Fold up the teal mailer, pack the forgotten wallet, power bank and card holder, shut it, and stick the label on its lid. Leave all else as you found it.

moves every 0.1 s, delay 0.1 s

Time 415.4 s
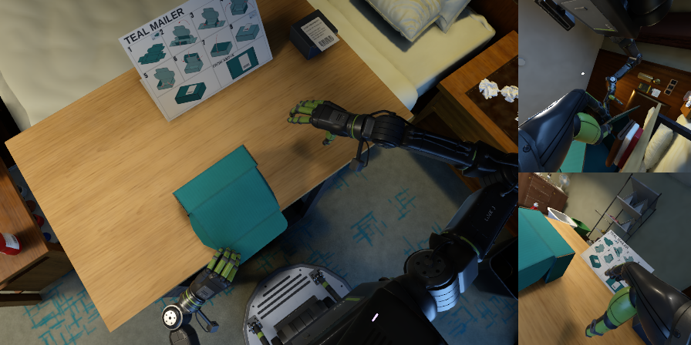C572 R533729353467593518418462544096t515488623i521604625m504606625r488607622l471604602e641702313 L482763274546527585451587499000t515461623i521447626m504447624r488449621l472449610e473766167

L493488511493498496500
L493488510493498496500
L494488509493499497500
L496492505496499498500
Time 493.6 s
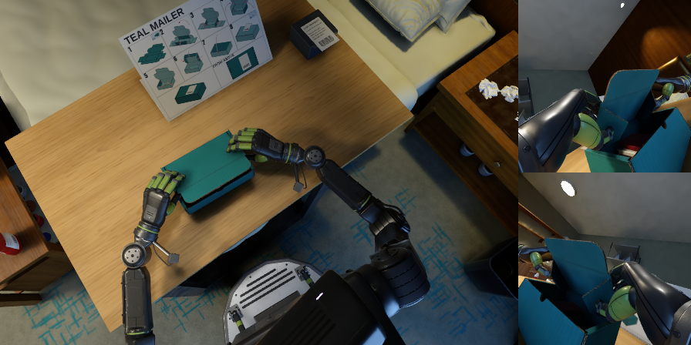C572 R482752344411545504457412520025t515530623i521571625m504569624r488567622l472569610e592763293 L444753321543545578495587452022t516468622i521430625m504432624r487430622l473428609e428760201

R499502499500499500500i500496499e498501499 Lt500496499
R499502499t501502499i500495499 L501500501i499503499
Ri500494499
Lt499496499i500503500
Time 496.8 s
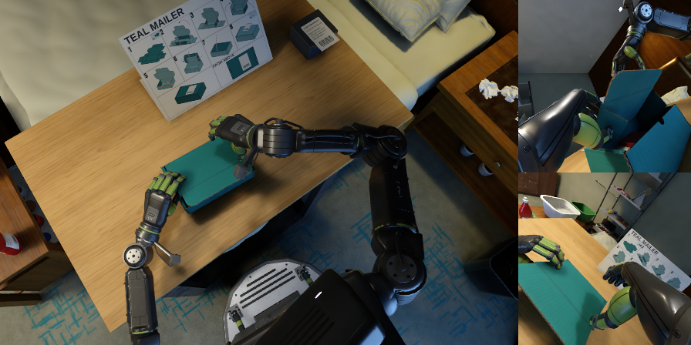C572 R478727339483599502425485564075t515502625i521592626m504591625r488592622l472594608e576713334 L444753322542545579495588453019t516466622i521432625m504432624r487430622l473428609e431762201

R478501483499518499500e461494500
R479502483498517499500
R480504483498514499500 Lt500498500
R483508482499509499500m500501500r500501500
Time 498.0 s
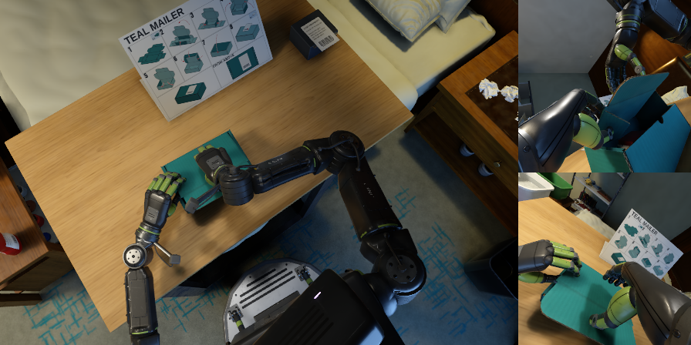C572 R466738325491599504448492585074t515503624i521592626m504592625r488593622l472594608e551715331 L444754322542545579494588453019t516469623i520437624m504432624r487430622l473428609e431762201

R501500499500500500500t499497500 L500497499t500495499i500498501
L491494494i501497501
Rt499497500 L481491488t500500499i501492501m500496500r500496500l500495500
L477492484t500520501i500480501m500483501r500487500l500484500
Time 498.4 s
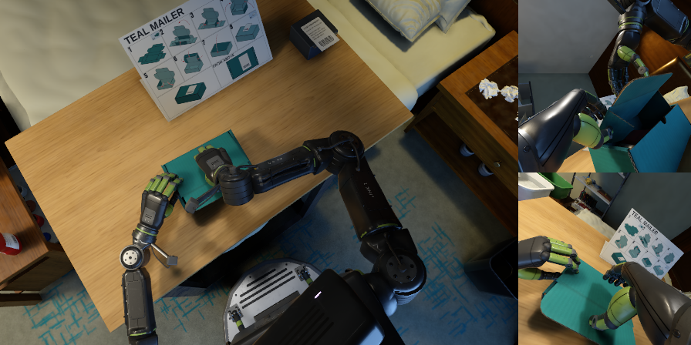C572 R466738325491600504448492585075t515502624i521592626m504592625r488593622l472594608e551716331 L441752320542545579494588453019t516467622i521434625m504432624r487430622l473428609e430762200

L475494485t499536502i500472501m500473501r500477500l499476497e488491489
L470491489497501503500i500477500m500477501r500480500e479483494
L465487496494503506500r500486499e471476502
L468489507491505509500l500497499e467470514
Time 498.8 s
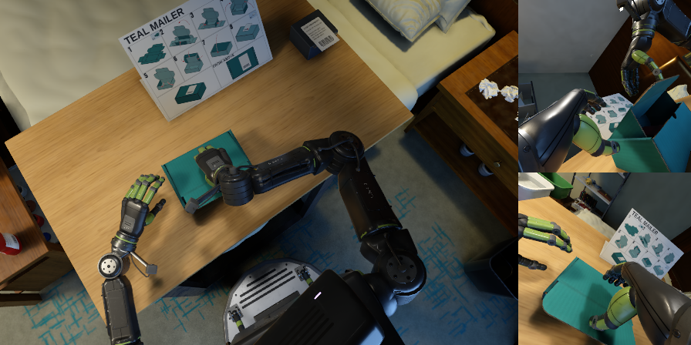C572 R466738325491600504448492585076t515501624i521592626m504592625r488593622l472594608e551716331 L429749315542548577491587451079t515499624i521405626m504406625r487407622l472404607e425757196

R502500500t500498500i500501500l500501500 L476495518489505511500t500502500e469468525
R503503499500501499500 L481497525487505513500
R504507497 L484499527487506513500
R504509496500501499500 L485500528487506513500
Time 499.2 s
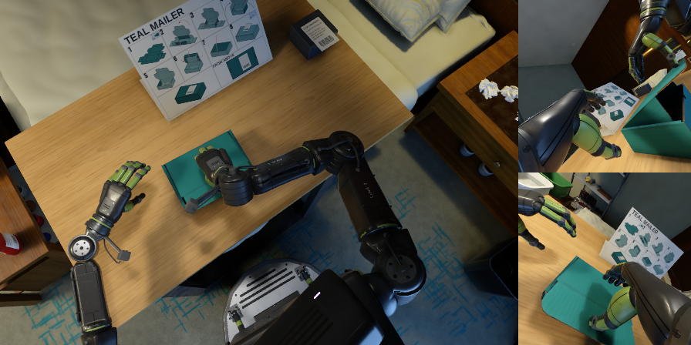C572 R467739325492600504448492585077t515500624i521593626m504592625r488593622l472593608e551716331 L418748323538566564474575439084t515503624i521404625m504404625r487403621l472403606e412744205

R504509496500500498500 L486501528487505513500
R503510496 L489503529487505513500
R503510496500500498500m500501500 L495507528487506513500
R503510496 L505512524487506514500
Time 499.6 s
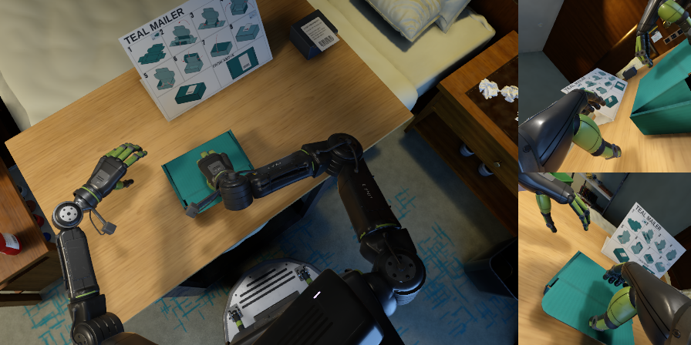C572 R468744323494600504448494585077t515500624i521593626m504592625r488593622l472593608e551718331 L412751334530583546456555429084t515503624i521404625m504404625r487403621l472403606e408733224

R503510497500500499500 L514517519487505514500
R502510497500500498500 L522520513488505513500
R502510497 L527521508489505512500
Rt499500500 L534525506493503507500
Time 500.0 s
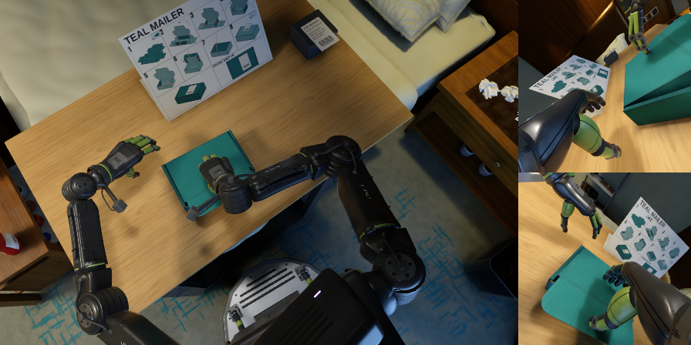C572 R468748322497600504449496586078t515500624i521593626m504593625r488593622l472593608e550720330 L418759341516595527441532426084t515503624i521404625m504404625r487403621l472403606e411726239

L538527504498501503500e507512503
R501499500e501496502 L526519502
Re500496501
Rt500501500
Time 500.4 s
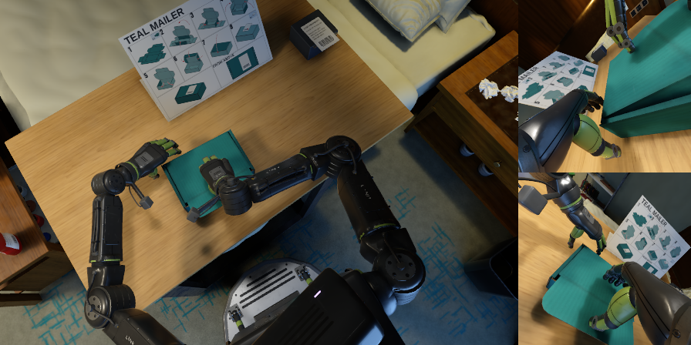C572 R469749322497600504449495586078t515500624i521593626m504593625r488593622l472593608e550720330 L429769343512597523438526426084t515503624i521404625m504404625r487403621l472403606e414729241

L501499499
hold
hold
R502499499
Rt501501500
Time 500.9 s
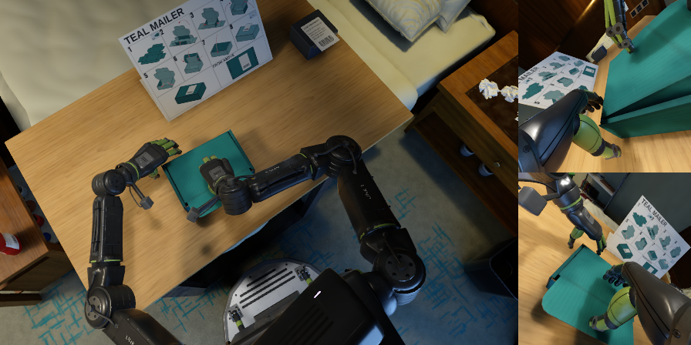C572 R468749322497600504449496586078t515500624i521593626m504593625r488593622l472593608e551720330 L429769343512596523438526426084t515503624i521404625m504404625r487403621l472403606e414729241

hold
hold
R501504500r500501500l500502499 L503499497
R501509500500501499500 L505499495500501500500
R501512500 L506499493
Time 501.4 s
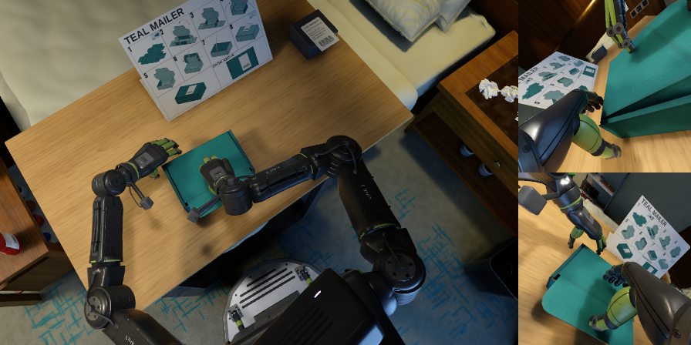C572 R469750322497600504449496586078t515500624i521593626m504593625r488593622l472593608e551720330 L429769342512596524438526426084t515503624i521404625m504404625r487403621l472403606e414729241

R501512499499501499500i500501500 L506499494500501500500
R501511500496501498500 L504499496
R501508500495500498500
R502506499502500502500
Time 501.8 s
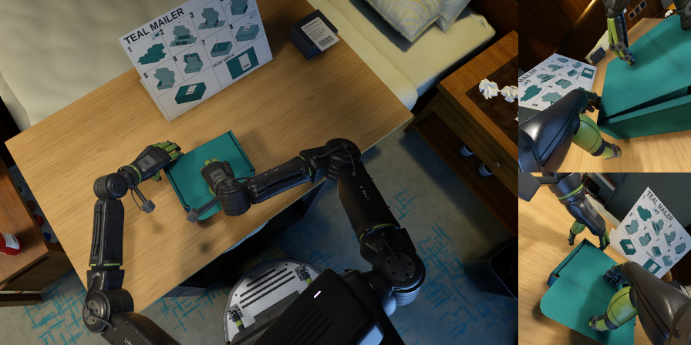C572 R469755322500600501450500587078t515500624i521593626m504593625r488594622l473592608e551723329 L431769340513596523437526427084t515503624i520403625m504404625r487403621l472403606e413730239

R502506498510500506500t499500500
R502505497514500508500
R502505498515500508500
R502507500515500508500
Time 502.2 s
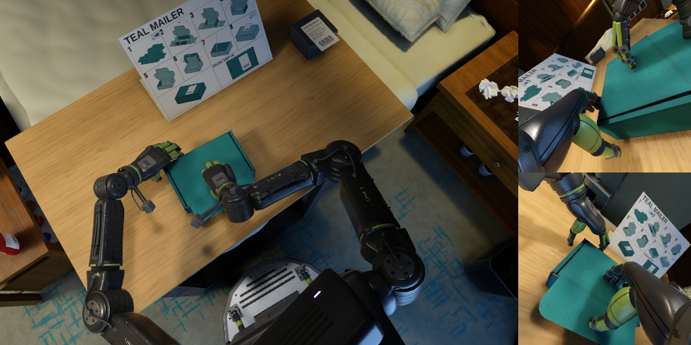C572 R469758322494599511450488586079t515499624i521593626m504593625r488594622l473592608e552725329 L431769340513596523437526427084t515503624i520403625m504404625r487403621l472403606e413730239

R501508501514500508500t500502501e505506499 Li501500500
R501506501509500505500
Rt501503501
Li502500501
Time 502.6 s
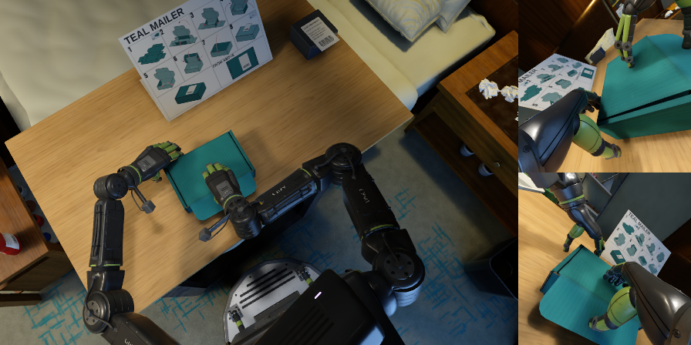C572 R468759322484595527452469582080t514499624i521593626m504593625r488594622l473592608e554727328 L431769340513596523437526427084t515503624i520403625m504404625r487403621l472403606e413730239

hold
R502502501502500501500t501503500 L502499499
R502500500506500504500 L503499497
R503497500510500506500t501504500 L504499495i502502500
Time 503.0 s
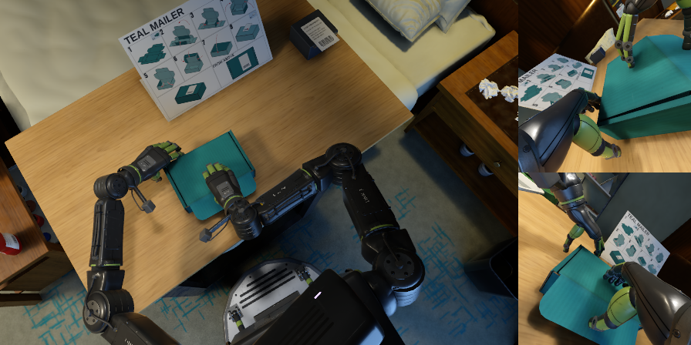C572 R468759322483594529452467581080t515498624i521593626m504593625r488594622l473592608e554727328 L431768340513596523438526426085t515503624i521402626m504404625r487403621l472403606e413730239

R502494502512500507500 Li502502500
R500492504512500507500
R498490507509501505500t500508501 Li503502500
R497488508 L503500498
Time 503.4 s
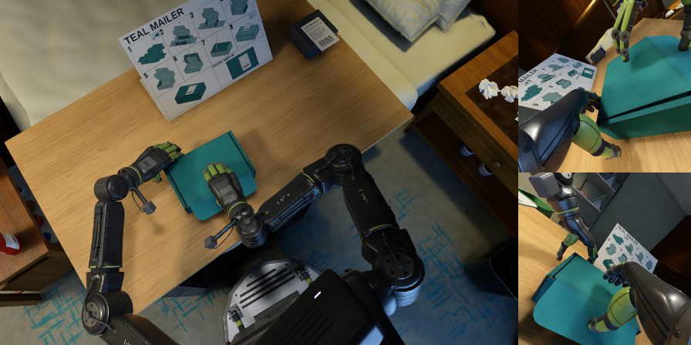C572 R468756323475587542455451575082t516496624i521593626m504593625r488594622l473592608e555728328 L431768340513596523438526426085t515503624i520402625m504404625r487403621l472403606e412730238

R496486509501500500500t500509501e498490504 Li503502500
R496486509499500499500t500510501e498488505
R497486508498500499500t500508501e498488504 Li503501500
R497485507496500498500t500503501e498490503
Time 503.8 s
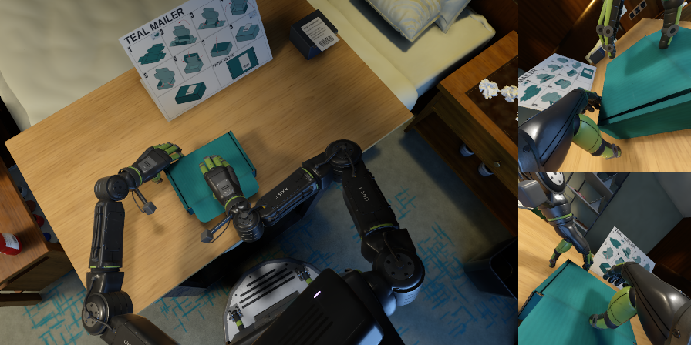C572 R466751326476588542455452575074t515504625i521593626m504593625r488594622l473593608e554725329 L432769339513596523438526426084t515503624i522404625m504404625r487403621l472403606e412730238

R496487508494500497500t500500501e499491503
R495491510492500496500
R494497511491500495500t500501500
R494502511491500495500 Li500499501
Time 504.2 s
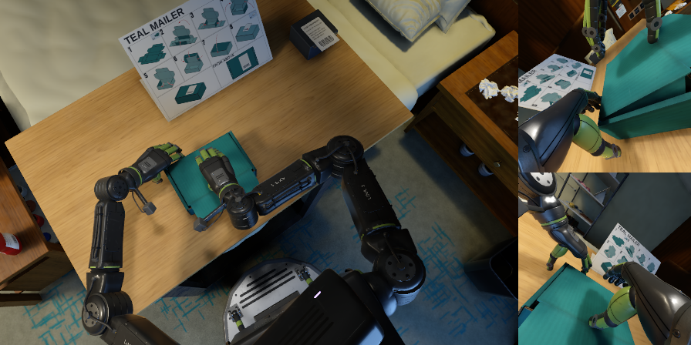C572 R464747329481593532453462580079t515500625i521593626m504593625r488594622l473593608e553721330 L432769339513596523437526426084t515503624i522405625m504404625r487403621l472403606e412730238

R494504512491500495500
R495504512491500495500
R497502508494501497500t502510501
Rt503513501
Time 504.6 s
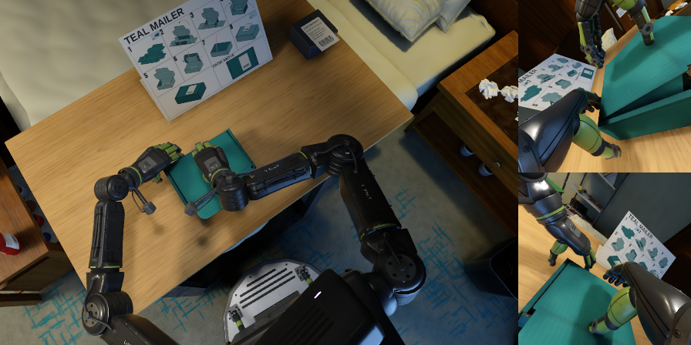C572 R462749333489598519450478584085t513493623i521593626m504593625r488594622l473593608e551719331 L432768339513596523438526426084t515503624i520403626m504404625r487403621l472403606e412730238

Rt504515501
Rt505516501 Li502500500
R499500502t506515501 Li503500500
Rt506515501
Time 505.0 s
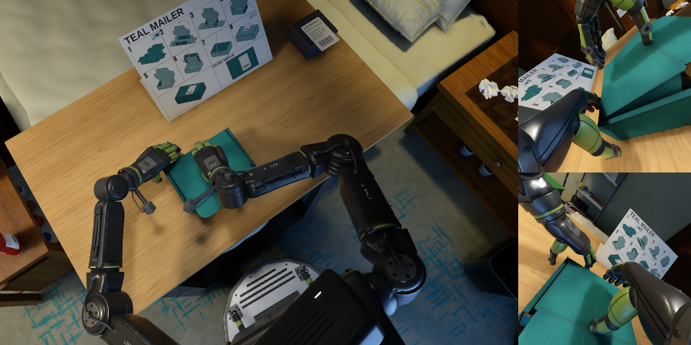C572 R463749333490598518450480584082t512496623i521593626m504593625r488594622l473593608e551719331 L431768339513596523438526426084t515503624i519403626m504404625r487403621l472403606e412730238

Rt507516501 Li504500499
R500496501t508517501 Li505500499
R502484498
R503471495501500501500t508517501e498485504
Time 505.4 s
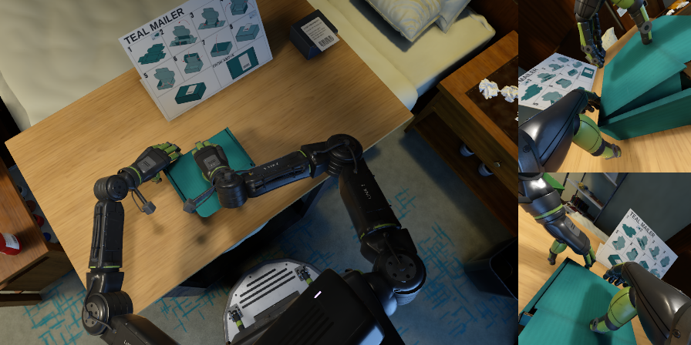C572 R463748333490598518450480584081t513498624i521593626m504593625r488594622l473593608e551719331 L431769339513596523438526426084t515503624i520405625m504404625r487403621l472403606e412730238

R500464493498497499500t507515501 Li505498500
R498464491495495497500t499495500 Li500499500
R495471486493495496500t496489500
R494482481494496496500t495488500 Li499500501
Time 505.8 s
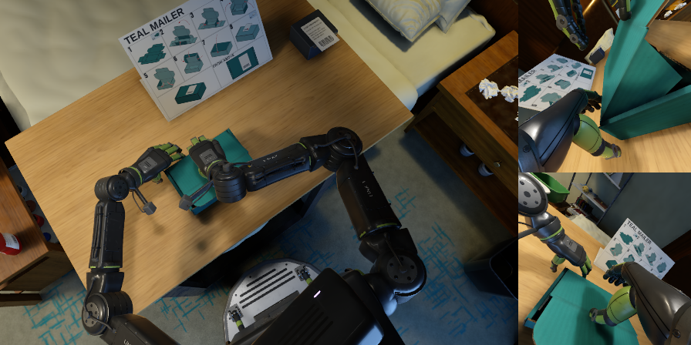C572 R462734330492599513446485583069t519510625i521593626m504593625r488594622l473593608e549712332 L432769339513596523437526427085t515503624i523403625m504404625r487403621l472403606e412730238

R499502482495497497500 Li499500501
R506519485497499498500 Li499501501
R509528488497500498500 Li498501500
R509529490497500498500i500501500
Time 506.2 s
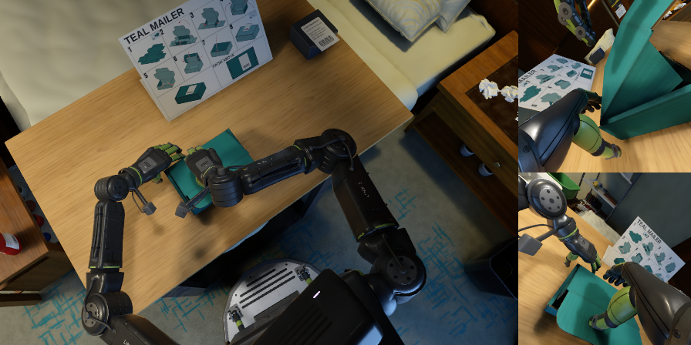C572 R462737323496600506443493582078t515501625i521593626m504593625r488594622l473594608e545712331 L432769339513596523437526427085t515503624i522403626m504404625r487403621l472403606e412730238

R507529491498500498500t500504500i500498500m500499500e506515498
R506530492498500498500t500505500m500498500e506513498
R505529494498500499500t500507500i500496500
R504527496t500497499i500501499m500501500
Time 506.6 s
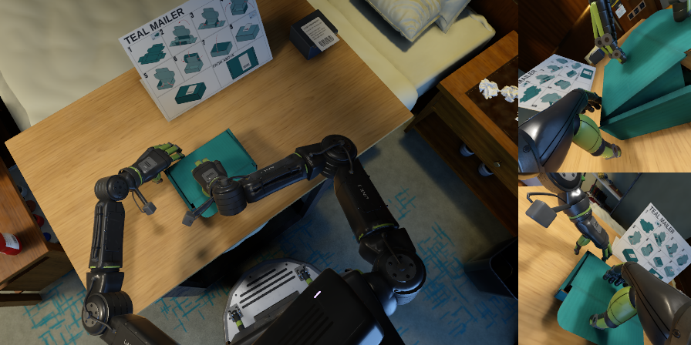C572 R465750319499600502442498582073t515504625i521592626m504592625r488594622l473594608e547718330 L432768339513596523437526427084t515503624i521403626m504404625r487403621l472403606e412730238

R504518497506500504500t500495499
R503509497512500508500t500493499i500503500
R503505497514500510500t500497500
R502506498514500510500t500498500
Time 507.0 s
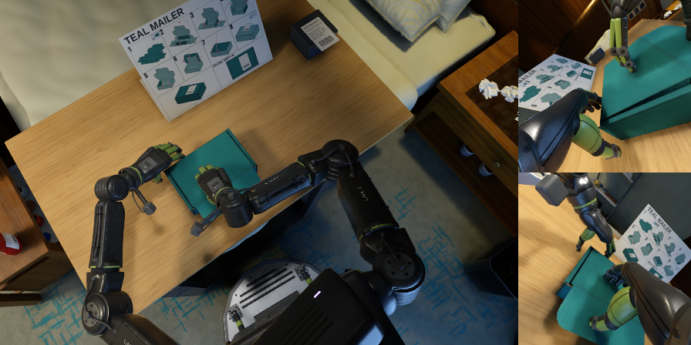C572 R465757318492599512443485581079t515500624i521594625m504593625r488594622l473594608e550724329 L432769339513596523437526427084t515503624i521403626m504404625r487403621l472403606e412730238

R501507500515500511500
R500507501515500511500t500501501e505507498
R499505502515500510500
R498503505514500509500
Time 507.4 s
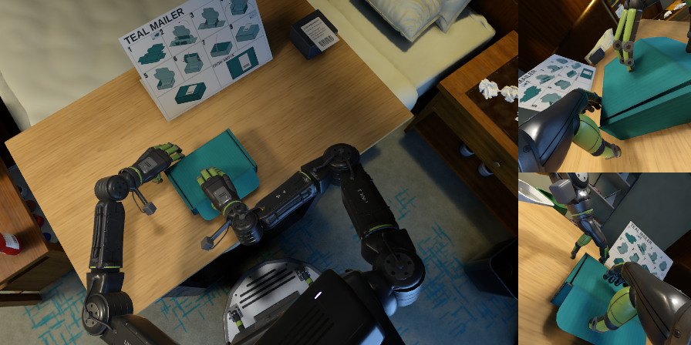C572 R465758319476592533447460575082t514497624i521594626m504593625r488594622l473594608e553727328 L432768339513596523437526427084t515503624i521403626m504404625r487403621l472403606e412730238

R497501506512500508500t501505501
R497500507510500507500
R498500506507501504500t502508501 Li502501500
Rt502510501
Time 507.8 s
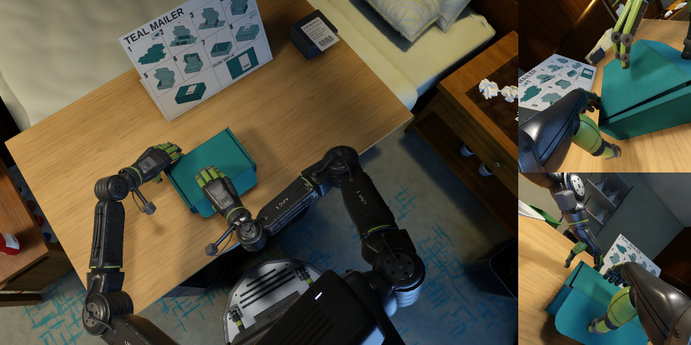C572 R464757320467583545452444567085t514493623i521594626m504593625r488594622l473594608e553729327 L432768339513596523438526426085t515503624i519403625m504404625r487403621l472403606e412730238

Rt502512501
R500502504t502513502 Li503501500
Rt502513501 Li504501501
Rt502513501
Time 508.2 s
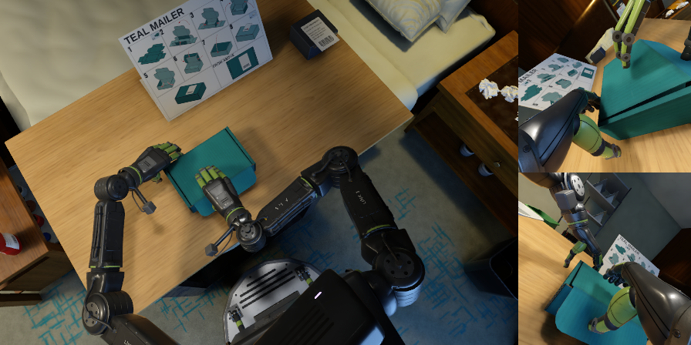C572 R464758320468583546452444567083t515495624i521594626m504593625r488594622l473594608e553730327 L431768340513596523438526426084t515503624i519403625m504404625r487403621l472403606e412730238

R500501504501500501500t502511502i500502500m500503500r500503500l500504498
R501500505497500498500 Li505502500
R502499505492500494500t502509502i500503500m500504500r500504500
R502499504489500492500l499504498e500490505 Li505502500
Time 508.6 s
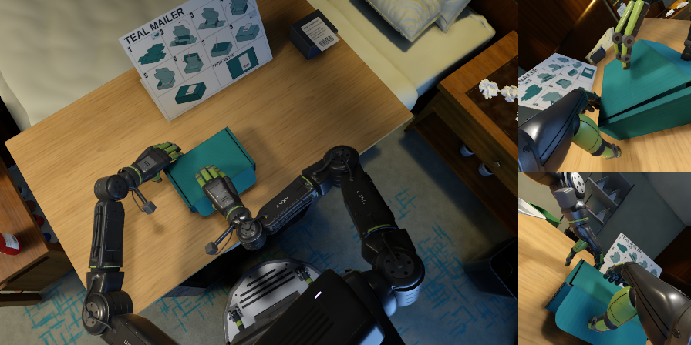C572 R464758321470586542450448569084t516497624i521596626m504596625r488596622l473594607e554729327 L431768340513596523438526426085t515503624i520403625m504404625r487403621l472403606e412730238

R502499501488500492500t500505502i500504500m500504500r500504500l499506497e498490504
R502498499489500492500t499504502
R503498498490500493500t499500501i500505500m500505500r500504500l499506497
R504501496494500496500t499499500l499506497 Li502501501
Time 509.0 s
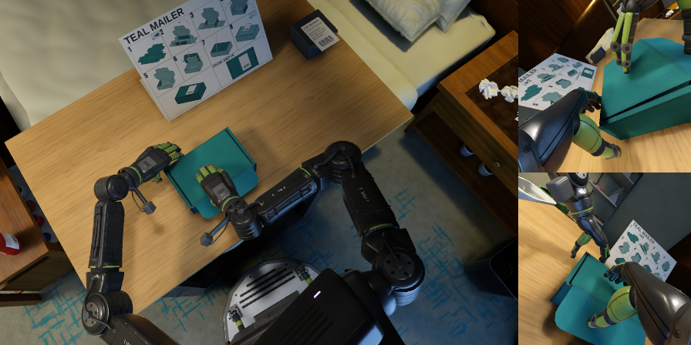C572 R465758320481595526444468576087t516498626i521600625m504600625r487600622l473597606e553726329 L431768339513596523438526426084t515503624i523404625m504404625r487403621l472403606e412730238

R505502494t499495499i500503499m500504500r500504500l499506497
R506502493501500500500t500493498
R506503493502500501500t500491497i500503499m500503500r500504500l499505497 Li500501500
R506505493504500503500t500492497
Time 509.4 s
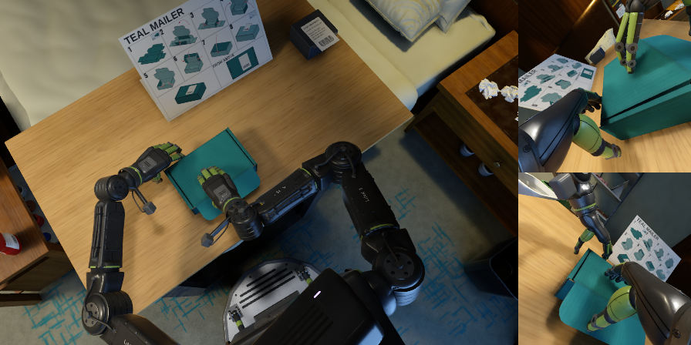C572 R467759318483596524444471577096t515494625i521604625m504604625r487605622l472602604e554726329 L432768339513596523437526427084t515503624i523404626m504404625r487403621l472403606e412730238

R506505493506500505500t500493498m500502500 Li499500500
hold
R502500498502500501500t500498499 Li499500500
Rt500502500
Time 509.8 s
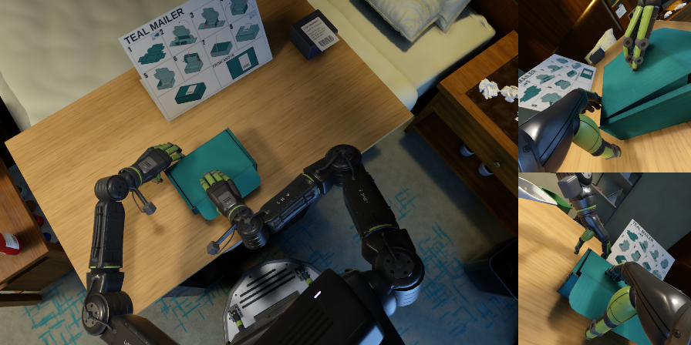C572 R468761316479593529445464576096t515485622i522606624m504607625r487607622l472602604e555729328 L432768339513596523437526427084t515503624i522403626m504404625r487403621l472403606e412730238

Rt500503501
Rt500504502m500499500
R502498501499499499500t500505502
R502498502498498499500
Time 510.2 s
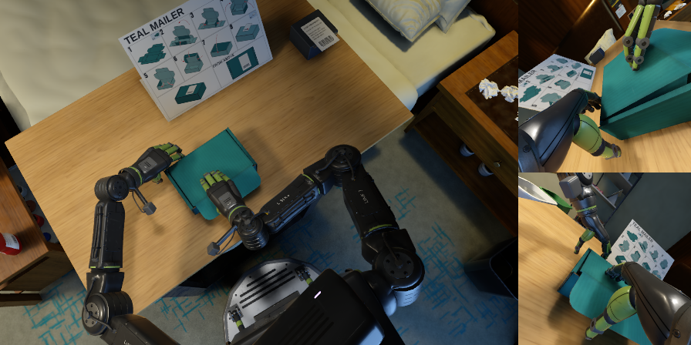C572 R468761315479593529445464575096t515486623i522606624m504607625r487607622l472602604e555729328 L432769339513596523437526427084t515503624i521404626m504404625r487403621l472403606e412730238

R500497504500499500500
R498496505502500502500 Li500499500
R497495506506500505500e500497501
R497495506509500507500
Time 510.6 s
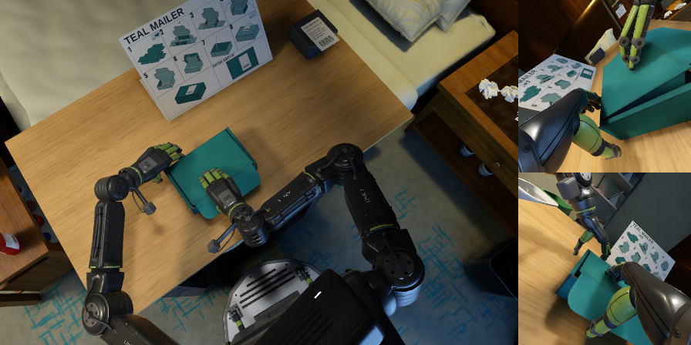C572 R468760317477593530444462574096t515486622i522606624m504606625r487607622l472602603e556728328 L432769339513596523437526427084t515503624i521403626m504404625r487403621l472403606e412730238

R496494506509500507500t500505502
R495494508507500505500 Li501501500
R494494510504500503500t500508502l500502499
R493492511502500502500t500509503
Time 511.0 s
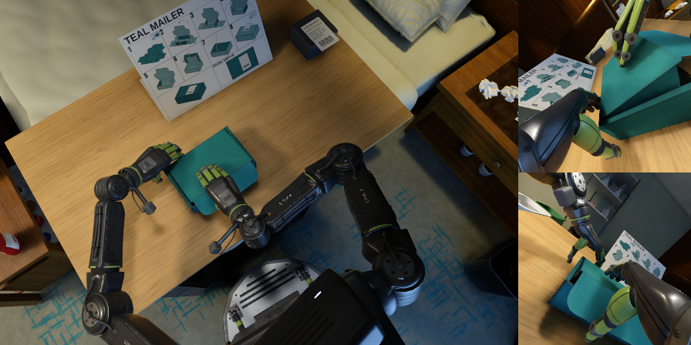C572 R466758320470587540447450569096t515483621i522606624m504606625r487607622l472602603e556728328 L432768339513596523438526426085t515503624i519403625m504404625r487403621l472403606e412730238

R493489511t500510503 Li503501500
R494487509t500510503
R496485507501500501500e497490503 Li504501500
R496486507t500508502e497490503
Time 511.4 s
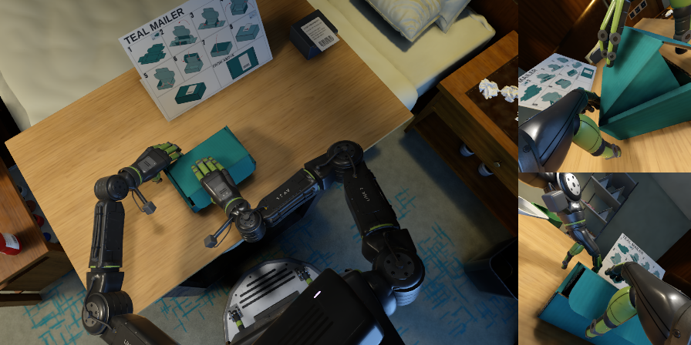C572 R463754324470586540448449569096t515488623i522606624m504606625r487607622l472604602e555726329 L431769339513596523438526426084t515503624i519403625m504404625r487403621l472403606e412730238

R494488509t500507502e497491503
R493490511499501500500t500507502 Li503500500
R492492512498501499500
R492494512498500499500t501505501 Li503500500
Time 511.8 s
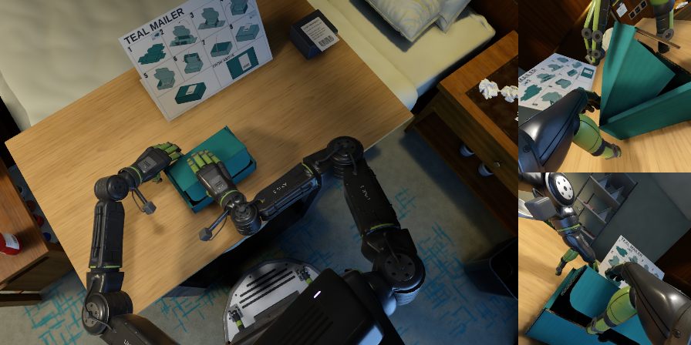C572 R460749327470587540448450569096t515491624i522606624m504606625r487607622l472604602e554722330 L431769339513596523438526426084t515503624i521404625m504404625r487403621l472403606e412730238

R492497512499500499500
R492498511499500499500t501503500
R495498507t501502500
hold
